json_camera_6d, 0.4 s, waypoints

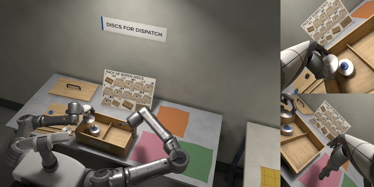R -49 226 1676, -2 73 68, 3 -68 73, 104, tips 9 -10 133, 25 112 135, 6 113 135, -11 113 131. L -360 175 1839, -1 71 70, -39 64 -66, 67, tips 11 -5 134, 25 -89 135, 7 -88 135, -11 -47 60. Base. Camera 1539, 2 -73 -68
{"right": {"position": [-0.049, 0.226, 1.676], "rotation": [-0.999, -0.034, 0.008, 0.029, -0.679, 0.733], "gripper": 0.104, "thumb": [0.009, -0.010, 0.133], "index": [0.025, 0.112, 0.135], "middle": [0.006, 0.113, 0.135], "ring": [-0.011, 0.113, 0.131]}, "left": {"position": [-0.360, 0.175, 1.839], "rotation": [0.919, 0.285, -0.273, -0.394, 0.640, -0.660], "gripper": 0.067, "thumb": [0.011, -0.005, 0.134], "index": [0.025, -0.089, 0.135], "middle": [0.007, -0.088, 0.135], "ring": [-0.011, -0.047, 0.060]}, "base": [0.000, 0.000, 0.000]}

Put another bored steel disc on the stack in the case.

{"right": {"position": [-0.049, 0.226, 1.676], "rotation": [-0.999, -0.045, 0.017, 0.043, -0.677, 0.734], "gripper": 0.104, "thumb": [0.009, -0.010, 0.133], "index": [0.025, 0.112, 0.135], "middle": [0.007, 0.113, 0.135], "ring": [-0.011, 0.113, 0.131]}, "left": {"position": [-0.330, 0.203, 1.845], "rotation": [0.918, 0.285, -0.275, -0.396, 0.640, -0.659], "gripper": 0.053, "thumb": [0.010, -0.019, 0.134], "index": [0.025, -0.082, 0.135], "middle": [0.007, -0.082, 0.134], "ring": [-0.011, -0.046, 0.061]}, "base": [0.000, 0.000, 0.000]}
